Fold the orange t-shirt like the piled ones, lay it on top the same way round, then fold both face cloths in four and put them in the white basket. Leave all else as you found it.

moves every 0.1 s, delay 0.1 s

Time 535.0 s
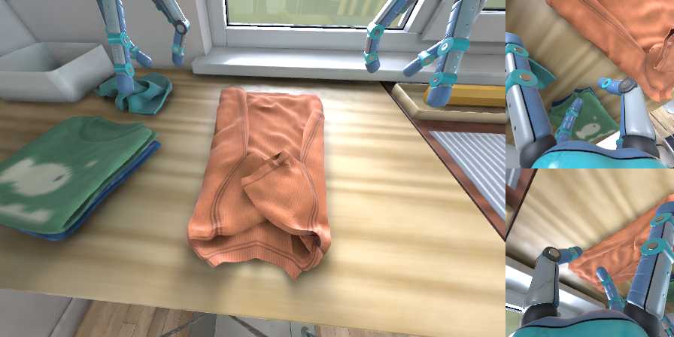C550 R548525318494599509401493510034t500476623i596500608m500524623r404500608e618468284 L466525326507599508599493490035t500524623i596500608m500476623r408500612e396459295 E500550

hold
hold
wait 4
E500505
E500516
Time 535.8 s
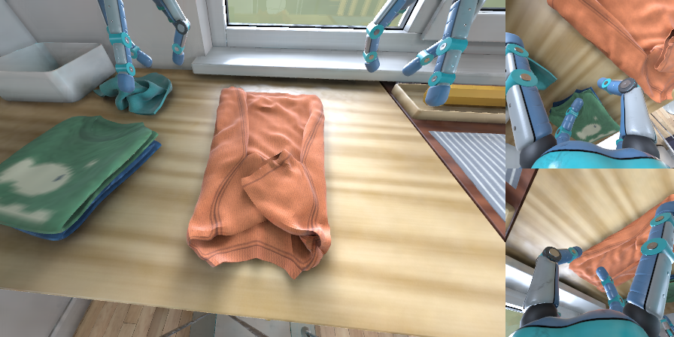C550 R549525318494599509401493510034t500476623i596500608m500524623r404500608e618468284 L466525326507599508599494490035t500524623i596500608m500476623r408500612e396459296 E500550

E500526
E500524
hold
hold
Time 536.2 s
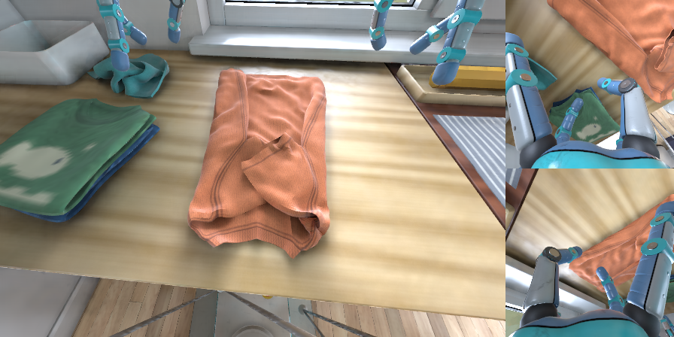C555 R548523319494599509401493510034t500476623i596500608m500524623r404500608e618466285 L466523327507599508599494490035t500524623i596500608m500476623r408500612e396457297 E500555

hold
hold
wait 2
R499499505500499500500 L504499505t500499500
R498501512500498500500 L508500512m500502500
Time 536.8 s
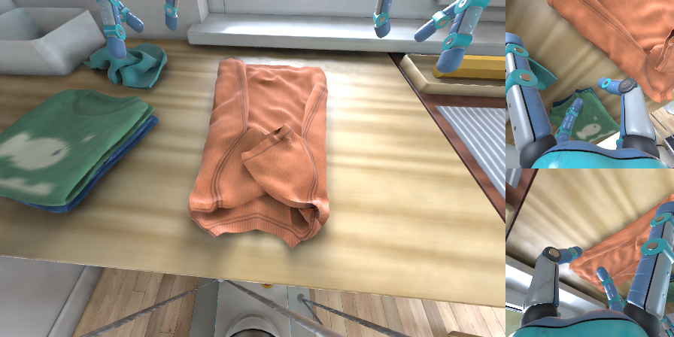C556 R548523319494599509401493509034t500476623i596500608m500524623r404500608e618466286 L466523327507599508599494490035t500524623i596500608m500476623r408500612e396457297 E500556

R497503519500498499500e490501507 L513502517500500501500m500501500r497500497
R496505524499497499500e485502510 L516504521500500502500t500499500m500501500r496500496
R495508528499497500500e483504511 L518507525r497500497
R494512530499496500500 L520511528500500502500m500502500r496500496
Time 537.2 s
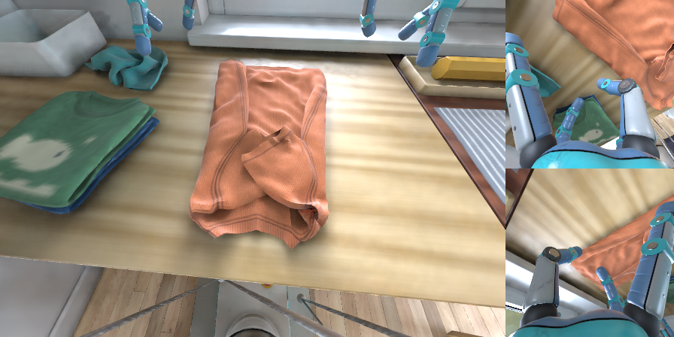C556 R547525327494600508400494506034t500476623i596500608m500524623r404500608e614467289 L471525335506600507599495490033t500523623i596500608m500477623r408500612e404459300 E500556

R493514531499496499500 L520513528501500502500t500496499i498500501m500507498r497500497
R493515529499496499500 L519514526501500502500t500499500i499500500m500501500r496500496
R493517526500496499500 L517516524500500502500t500496499i499500501m500506498r497500497
R494518524500496499500 L516517523500500502500t500501500i502500499m500499500r496500496
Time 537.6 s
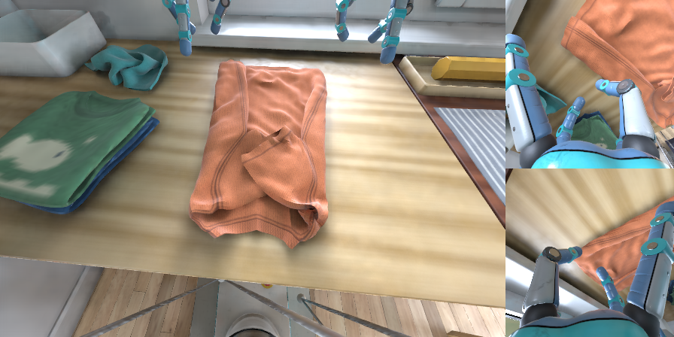C556 R545532340495600505400495500034t500476623i596500608m500524623r404500608e605471294 L480531347503600507599498490026t500521623i595500609m500481622r408500612e419464304 E500556

R494521522 L514520521t500500501i501500500m500499501r497500497
R493523520 L513522519501500501500t500501501m500497501
R493523515 L510523516
R495521512 L509521513t500499500m500499500
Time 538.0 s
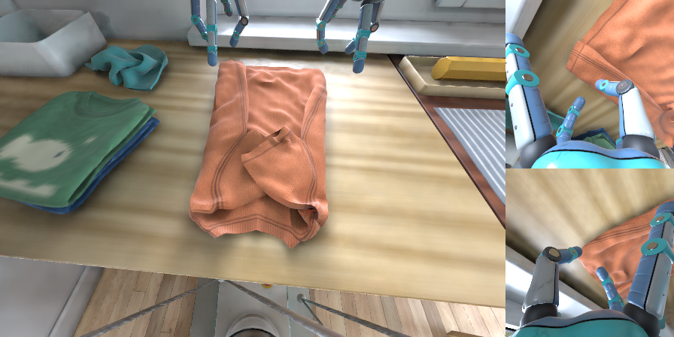C556 R542542351495600504400496497034t500476623i596500608m500524623r404500608e595477297 L486540356501600506600500490027t500521623i596500608m500481623r408500613e435471304 E500556

R496518509 L506517509
R497513506 L504513506
R498506502 L502506503m500501500
hold
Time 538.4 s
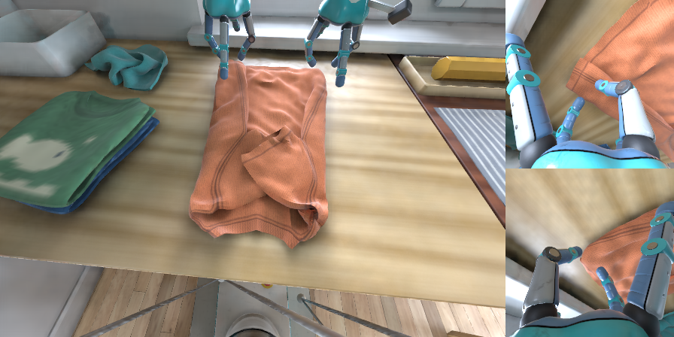C556 R540550355495600504400496497034t500476623i596500608m500524623r404500608e588482298 L489549361501600506600500490027t500520623i596500609m500480623r409500613e446478301 E500556

hold
hold
hold
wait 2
R500498500
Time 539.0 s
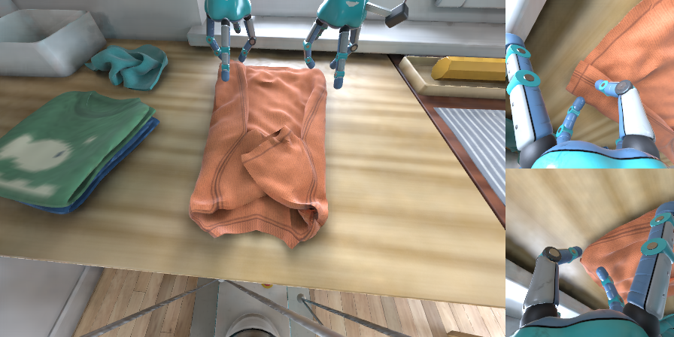C556 R540551355495600504400496497034t500476623i596500608m500524623r404500608e588482298 L489549361501600507600500490026t500520623i596500609m500481623r409500613e447478301 E500556

L500499499
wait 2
R500498499
R500499499 L500499499
R500501499 L500500499
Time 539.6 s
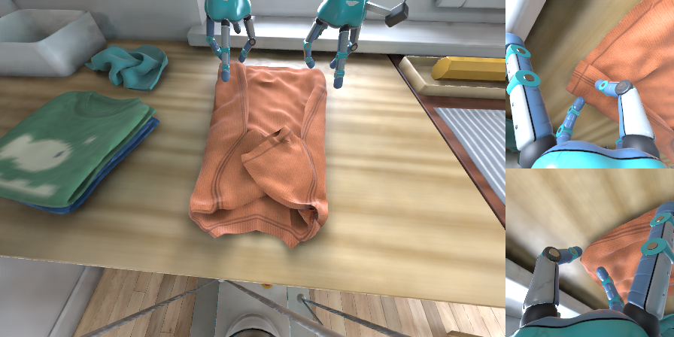C556 R540551355495600504400496497034t500476623i596500608m500524623r404500608e588482298 L489550361501600507600500490026t500520623i596500609m500481623r409500613e447478301 E500556

R499503499 L500502499
R499504499 L501504499
R499506500 L501506499
R499507500 L501507499
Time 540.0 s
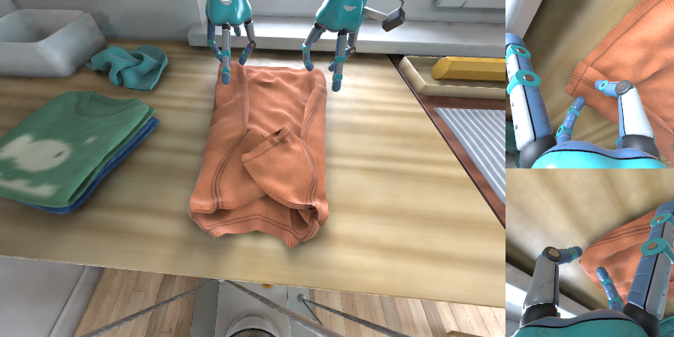C556 R540553355496600504400496497034t500476623i596500608m500524623r404500608e587483298 L489551361501600507600500490026t500520623i596500609m500481623r409500613e448479301 E500556

R498507499500500501500 L501506499
R499507499 L500505499501500500500
R499505499 L501504499
R499503499 L500503499
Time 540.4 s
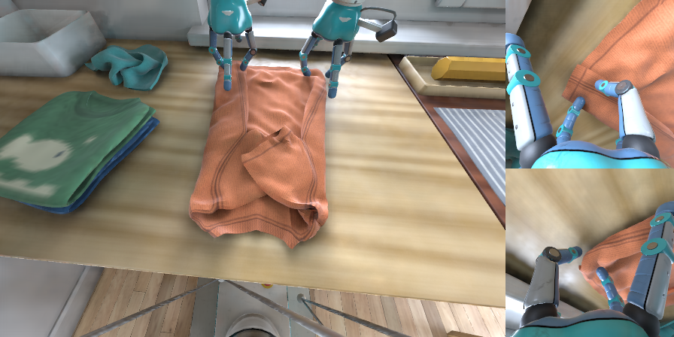C556 R539556355495600504400495497034t500476623i596500608m500524623r404500608e586485298 L490555361501600507600500490026t500520623i596500609m500481623r409500613e450481300 E500556

R500502499
L500500499
R500500499
hold
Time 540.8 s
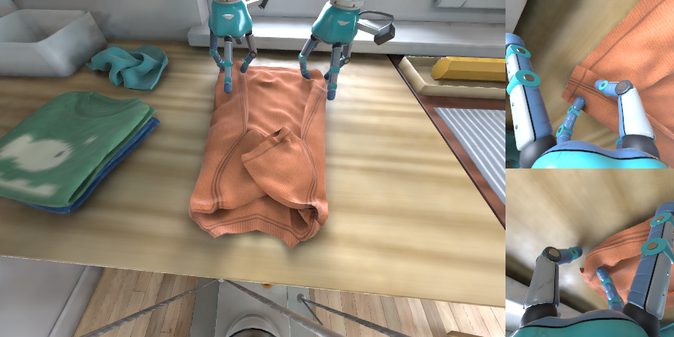C556 R539557355495600504400495497033t500477623i596500608m500524623r404500608e586486298 L490556361501600507600500490026t500519623i596500609m500481623r409500613e450482299 E500556

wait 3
L500499499
L500500499t500501500
hold
hold
Rt500499501 L500500500
hold
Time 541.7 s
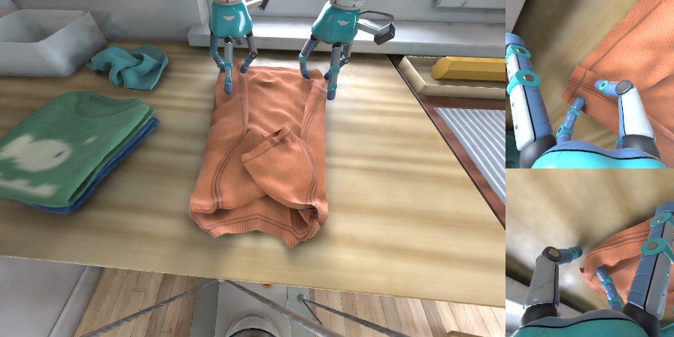C556 R539557355495600504400495497033t500477623i596500608m500524623r404500608e586486298 L490556361501600507600500490026t500519623i596500609m500481623r409500613e450482299 E500556

L500500499
hold
hold
Rt500501500m500499500 Lr495500496
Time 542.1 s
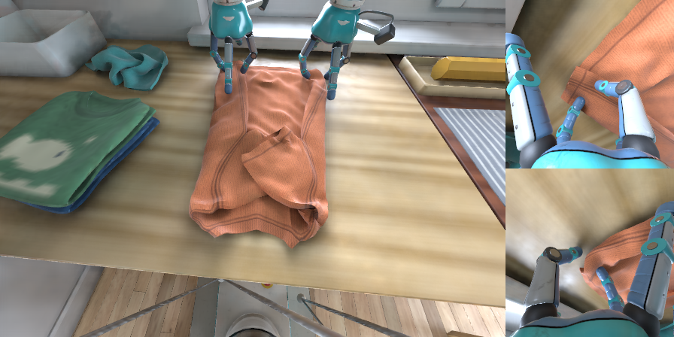C556 R539557355495600504400495497033t500477623i596500608m500524623r404500608e586486298 L490556361501600507600500490025t500519623i596500609m500481623r409500613e451483299 E500556

R499501499t500505498i499500501m500494498r501500501 Lt500496498m500507497r496500496
Rt500509496i497500503m500488495r505500504 L500500499t500490496i497500503m500515493r499500499
R498500499t500515493i495500504m500479490 Lt500484491i495500504m500523486r503500502
Rt500519489i494500505m500473483r505500504 L501499499t500479487i494500505m500528480r505500504
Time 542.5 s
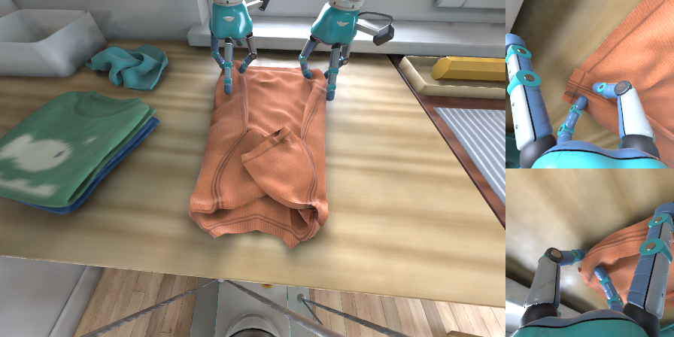C556 R539557355495600504400495497019t500483621i595500610m500516620r406500611e585486298 L490557361501600507600500490010t500513620i595500610m500490619r406500611e451483299 E500556

R499498500t500522486i495500504m500471477r505500504 L501499499t500484490i495500504m500521485r505500504
R499499500t500515491i495500504m500480486r505500504 Lt500484490i495500504m500521484r505500504
R498500499t500513492i495500504m500482488r506500504 L501499500t500484489i495500504m500522483r506500504
R498500499t500515491i495500503m500480486r506500504 L501500500t500483489i495500503
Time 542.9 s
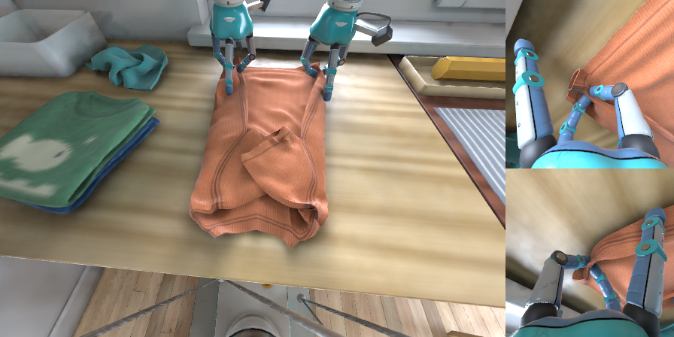C556 R538558355495600504400495497000t500492618i589500615m500505616r412500615e585486298 L490557361501600507600500490001t500509619i589500615m500495617r411500614e452483299 E500556

R499501499i497500502m500481486r506500504 Lt500484490i497500502m500521485r506500504
R499501500t500514492i498500501m500483489r506500503 L500500499m500520486
Rt500512494i496500502m500486492 L501500499t500484490i497500502r506500504
R499501499t500511494m500487493r503500502 Lt500482488m500523482
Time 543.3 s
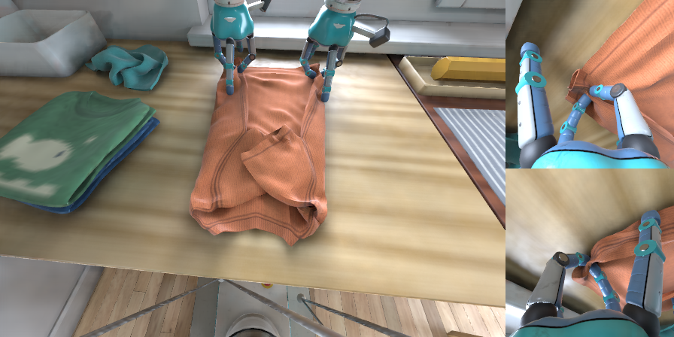C556 R538558356495600504400495497000t500492620i586500617m500505617r419500620e584486298 L491557361501600507600500490000t500509620i585500618m500495618r413500616e453483298 E500556

R499501499500500500500t500511494i495500503m500487493r504500502 Lt500481487i498500501m500524481
R498501499t500513492i494500503m500484490 Lt500479484m500527476r505500503
R498500499t500517488m500478483r501500500 L501500500t500477481m500530472
Rt500521484m500474478r501500500 Lt500476480i498500501m500530471
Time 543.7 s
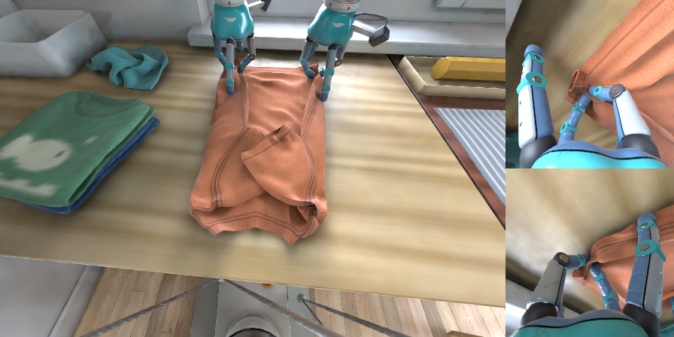C556 R537558356495600504400495497000t500492621i582500619m500505619r424500622e584486298 L491557361501600507600500490000t500508620i582500619m500495619r414500617e453483298 E500556

R498500500t500524480i495500503m500471472 L502501500m500531471r505500503
Ri494500503m500471471 Lr505500503
Rt500524480i495500503r501500500 L502500499i498500501
R499501499i496500502m500470471
